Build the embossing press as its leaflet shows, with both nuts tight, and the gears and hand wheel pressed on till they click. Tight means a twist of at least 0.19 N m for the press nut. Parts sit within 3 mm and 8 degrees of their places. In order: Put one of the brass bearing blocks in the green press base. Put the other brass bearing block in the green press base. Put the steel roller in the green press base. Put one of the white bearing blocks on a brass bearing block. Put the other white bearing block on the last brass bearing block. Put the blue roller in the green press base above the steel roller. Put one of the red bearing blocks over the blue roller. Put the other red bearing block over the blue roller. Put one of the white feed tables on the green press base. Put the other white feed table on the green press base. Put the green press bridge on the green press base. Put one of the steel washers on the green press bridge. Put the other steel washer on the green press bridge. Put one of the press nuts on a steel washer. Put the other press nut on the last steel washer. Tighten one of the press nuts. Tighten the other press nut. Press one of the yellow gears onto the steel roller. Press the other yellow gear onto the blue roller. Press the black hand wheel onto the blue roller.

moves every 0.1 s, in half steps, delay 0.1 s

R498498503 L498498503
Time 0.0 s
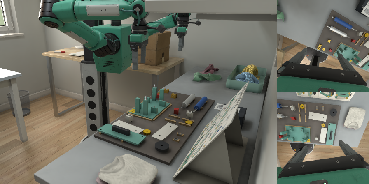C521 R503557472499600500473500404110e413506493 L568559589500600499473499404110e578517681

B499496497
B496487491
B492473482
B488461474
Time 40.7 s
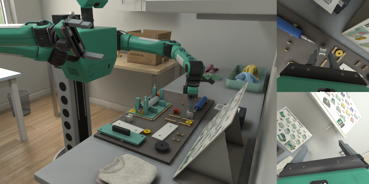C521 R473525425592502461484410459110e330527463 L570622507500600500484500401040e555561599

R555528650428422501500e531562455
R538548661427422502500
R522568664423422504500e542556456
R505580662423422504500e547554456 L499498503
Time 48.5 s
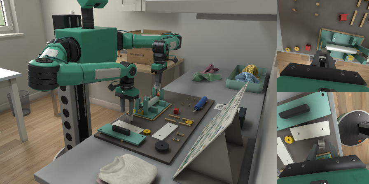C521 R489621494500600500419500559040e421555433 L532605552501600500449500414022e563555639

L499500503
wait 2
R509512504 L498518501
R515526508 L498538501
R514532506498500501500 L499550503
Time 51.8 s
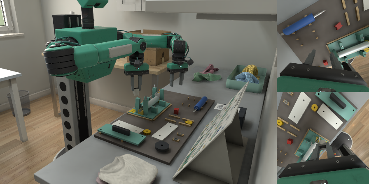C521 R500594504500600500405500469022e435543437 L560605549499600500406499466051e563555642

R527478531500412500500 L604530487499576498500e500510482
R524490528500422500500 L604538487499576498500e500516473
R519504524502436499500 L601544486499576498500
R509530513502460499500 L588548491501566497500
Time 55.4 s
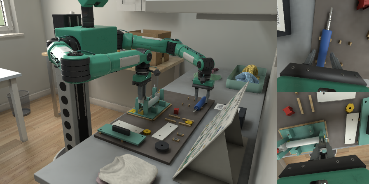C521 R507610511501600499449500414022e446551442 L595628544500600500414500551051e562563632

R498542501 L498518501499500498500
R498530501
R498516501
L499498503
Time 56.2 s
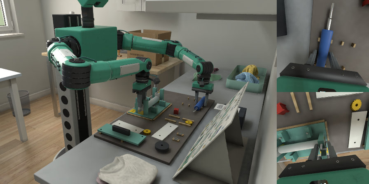C521 R508619511501600499449500414032e446557442 L595632544501600500414501551032e562566631

L498498501500500500490
L498498501500500500490
L498498501500500500490
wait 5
R498476501
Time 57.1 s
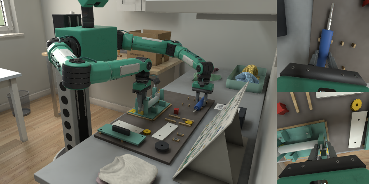C521 R507619511501600499449500414032e446557442 L595632544501600500414501551031e562566631

R498450501 L498492501
R498426501 L498464501
R499416498500502500500 L496430500
R502418486500516500500 L478400496e504454500
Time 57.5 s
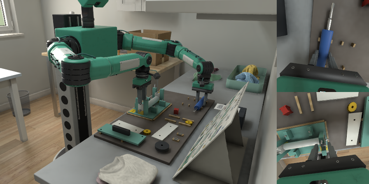C521 R507611511501600499449500414032e446553442 L595630545501600500414500551031e562565632

R504434469500534500500 L452394493e504450500
R507454453501550502500 L421404487e503458501
R511470443501560502500 L399424482e502468495
R514482439500564500500e471488488 L383440479
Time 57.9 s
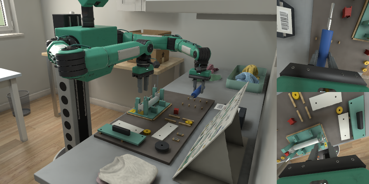C521 R509597505501600500431500427032e442546440 L586610543501600500414501551031e563555634

R513486437500566500500 L376450478
R511490438498566501500 L372458478
R512494440498566501500 L372466478
R512496440500566500500 L369472477499500503500
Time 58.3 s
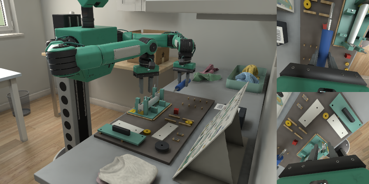C521 R512594490500600500404500472032e436544438 L558599538502600500414501551031e563550629

R511496443500564500500 L367478478
R510498450499556498500 L367488478501500502500e492494446
R508498460497544499500 L375500479e489494440
R505500470498532501500 L400522484501500502500
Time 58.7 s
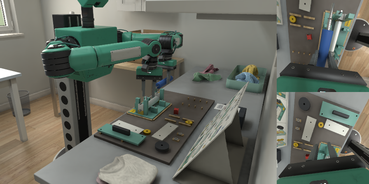C521 R515594479500600500401500515032e432544436 L532596533501600500414501551031e561549619

R504500482500522500500e497496499 L432542490
L465562498
R500498500 L487570502
R499498503 L497558504
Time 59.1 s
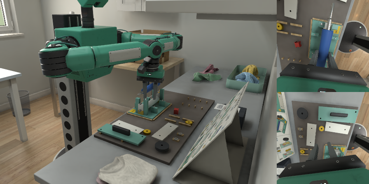C521 R515594475500600501404500528032e431544436 L520606530500600501414500551031e560555614

L499536503
L499514503
hold
hold
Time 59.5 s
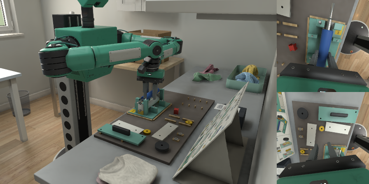C521 R516594475500600500404500528032e431544436 L520613531500600500414500551031e560558614

hold
hold
hold
R500498504
L499496503
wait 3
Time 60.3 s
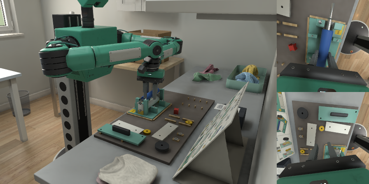C521 R516594475500600500404500528032e432544436 L520613531500600500414500551031e560558614

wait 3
L499498503
L499500503499498498500
L499502503501498497500
L496506502
L498508501
L499508503
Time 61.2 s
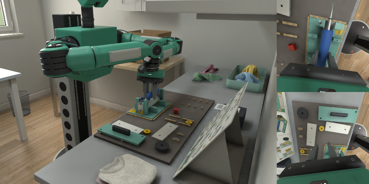C521 R516594475500600500404500528032e432544436 L520614531501600501414501550031e560558614

hold
hold
hold
L498508501
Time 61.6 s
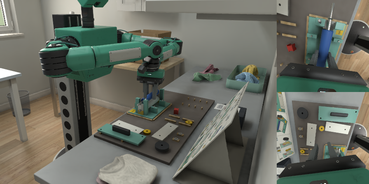C521 R516594475500600500404500528032e432544436 L520616531501600501414501550031e560559614

L498518501
L499514503
L499504503500500500511
hold
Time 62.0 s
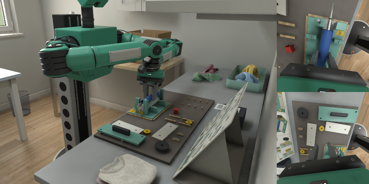C521 R516594475500600500404500528032e432544436 L520619531501600500414501551031e560561614

hold
hold
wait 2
R511502517500500500508 L499464503
R524508533 L500430504
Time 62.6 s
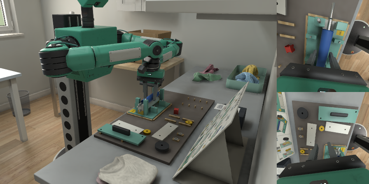C521 R516594475500600500404500528032e432544436 L520619531501600501414501550042e560561614

R538516548 L502404508498496501500e505446504
R548522558 L504400516500486500500
R554524565 L513416538500460500500
R556526566 L522446565500434500497
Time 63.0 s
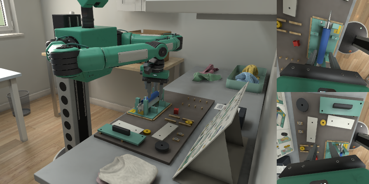C521 R524598485500600501404500528040e445546442 L520599533502600501410501544042e561549617

R556528566 L528472580501418502500
R557530567 L528484585501414502500
R554530565 L527498583500414500500e506496591
R553532563 L526508581500414500500e502500591
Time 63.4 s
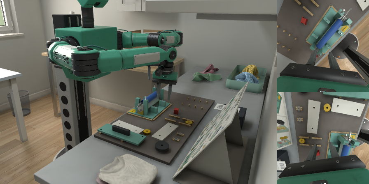C521 R535603497500600500404500528040e456548448 L525594547500600501400500495039e563548631

R552534561 L525522579500414500500e498508593
R552540561 L528536580500412500500e494516598
R548544558 L526560577500418500500
R543542552 L521582568500428500500
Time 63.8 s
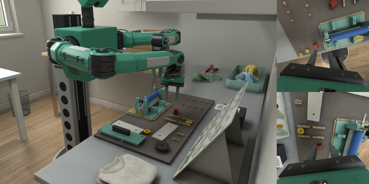C521 R546611510500600500404500528040e469552459 L531598563500600500422500437039e562549650

R531544538 L512596545500452500500
R522542525 L504594521500476500500
R510534511 L497574504
R502522504 L497548499
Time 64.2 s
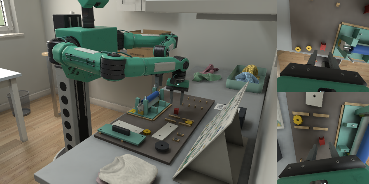C521 R554621519500600500404500528040e477558468 L535619573500600500450500413039e560560662

R497510499 L497522499
L497506499
hold
hold
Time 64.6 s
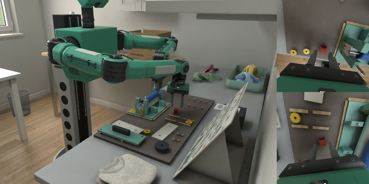C521 R554624519500600500404500528040e477559468 L535624573500600500450500413039e560562663

hold
hold
R496498497
R495498496 L496496497
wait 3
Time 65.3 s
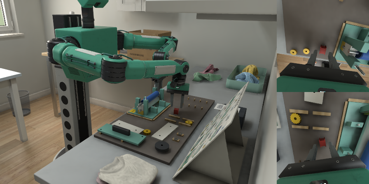C521 R554624518500600500404500528040e477559467 L535624573500600500450500413039e560562662

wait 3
R497518499499502498500
R498534496
R496530497499502498500
R499510498
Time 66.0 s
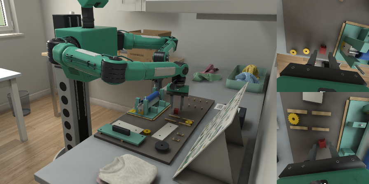C521 R554627518501600500404501528040e477561467 L535624573500600500450500413039e560562662

L497498499
hold
R497498499500500500460
hold
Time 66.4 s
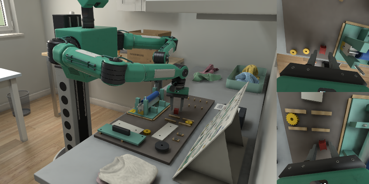C521 R554629518501600500404501529040e477562468 L535624573500600500450500413039e560562662

hold
hold
hold
hold
R497462499e503476501
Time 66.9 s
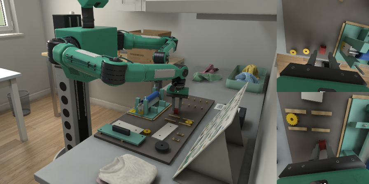C521 R554629518501600500404501529022e477562468 L535624573500600500450500413039e560562662

R496422500500498500500
R486386498500490500500
R469380496500476500500
R440384488500452500500
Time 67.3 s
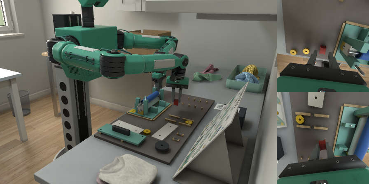C521 R552609518501600499402501521022e475550465 L535624573500600500450500413039e560561662

R409400486501430502500
R390422483501416502500 L497498499
R385440483501410502500
R384456481501406502500
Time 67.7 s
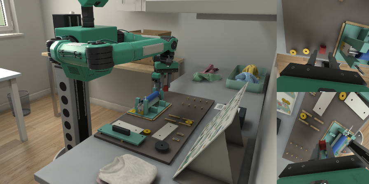C521 R531592514502600500406502466022e462543453 L535624573500600500450500413039e560561662

R387472482500408504500
R394494482499416503500
R409518486501428502500
R442550492501454502500e460528475
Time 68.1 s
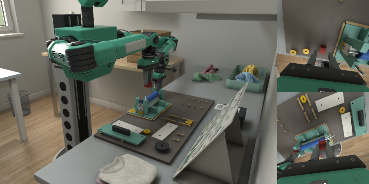C521 R512590511501600500437500423022e451543445 L535624573500600500450500413039e560561662

R474570498501480502500
R495562503
R499542503
R498520501
